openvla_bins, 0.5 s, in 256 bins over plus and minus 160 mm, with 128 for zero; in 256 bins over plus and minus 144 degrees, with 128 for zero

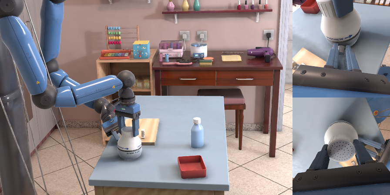R -72 140 1793, 4 94 33, -82 -15 55, 61. L -97 193 1878, 48 69 -54, -87 47 -18, 18. Base. Camera 830, -4 -94 -33

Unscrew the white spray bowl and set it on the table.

128 128 128 126 78 111 131 128 128 128 128 128 128 1 128 128 128
